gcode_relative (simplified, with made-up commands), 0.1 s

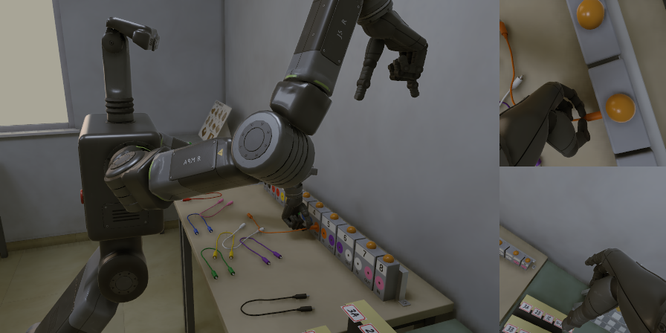R 447 -405 572, 1 0 -100, 100 0 1, 72, tips 15 -12 123, 15 106 124, 6 44 74, -10 40 66, -21 39 60. L 578 99 37, 30 -59 -75, 16 -74 65, 0, tips 16 -37 107, 21 -53 108, 7 -45 63, -10 -43 56, -22 -41 51. Base. Camera -15 -982 652, 32 90 -30, 94 -33 1

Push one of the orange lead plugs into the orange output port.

T1 G91 G1 X1.3 Y0.0 Z-0.4 A0.0 B0.0 C0.0 S71.8
T2 G91 G1 X-1.3 Y0.1 Z-1.0 A0.0 B0.0 C0.0 S0.2
T2 M100 (thumb) -0.5 7.0 1.5
T2 M100 (index) -0.6 -8.5 2.0
T2 M100 (middle) 0.0 0.5 4.1
T2 M100 (ring) 0.0 1.1 3.6
T2 M100 (little) -0.4 0.8 1.7
